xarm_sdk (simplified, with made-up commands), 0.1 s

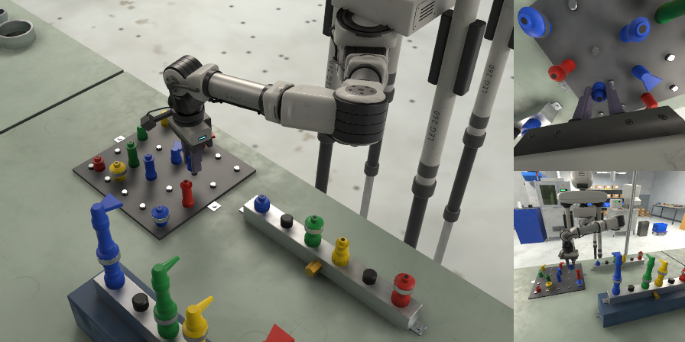R 617 -158 58, 1 1 -100, -23 -97 -1, 24. Base. Camera 1262 645 966, -54 -51 -67, -69 73 0
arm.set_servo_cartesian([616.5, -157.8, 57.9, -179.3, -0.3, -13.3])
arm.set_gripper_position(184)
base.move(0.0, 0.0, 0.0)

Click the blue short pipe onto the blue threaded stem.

arm.set_servo_cartesian([612.1, -113.9, 85.9, -179.2, -0.1, -13.2])
arm.set_gripper_position(1)
